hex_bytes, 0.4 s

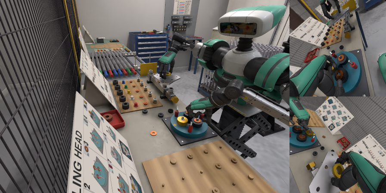R 134 324 847, 0 100 -1, -70 0 -71, 39, tips 15 19 124, 23 73 125, 6 73 125, -10 43 55, -22 42 51. L 242 422 553, 0 100 0, 75 0 -66, 24, tips 17 -20 107, 17 -74 108, 6 -43 74, -10 -40 66, -21 -39 60. Base. Camera 480, 1 48 88, 100 -1 0

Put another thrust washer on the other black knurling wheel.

800800800800800800BF580080080080080080080080080080080080080080080059B5E269E804801665C0F800800800800800800800800800800800800800800800800800800
